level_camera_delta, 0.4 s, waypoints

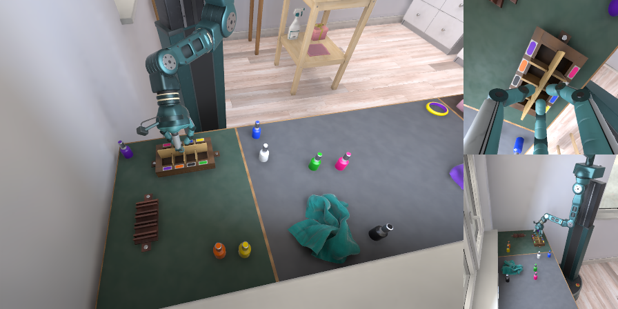R -170 539 442, 1 100 -2, -16 2 99, 22, tips 0 -20 152, 17 10 152, -16 9 152. Base. Camera 622, -1 80 59, 100 1 0

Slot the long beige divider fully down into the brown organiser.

R492500486502497501501t500500500i499500500m499501500 B500500500
